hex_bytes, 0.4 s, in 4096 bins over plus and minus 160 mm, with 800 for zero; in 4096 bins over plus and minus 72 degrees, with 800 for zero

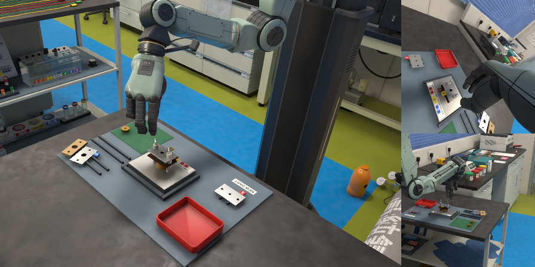R -85 499 772, -1 100 0, -16 0 -99, 23, tips 19 34 149, 31 76 150, 8 76 150, -13 49 79. Base. Camera 641, 4 56 83, 100 -8 0

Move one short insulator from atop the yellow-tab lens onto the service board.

87A7FC9967F97FE7EFD878038287FF7FD7E27FA8007EC7FD8007EF800800800800
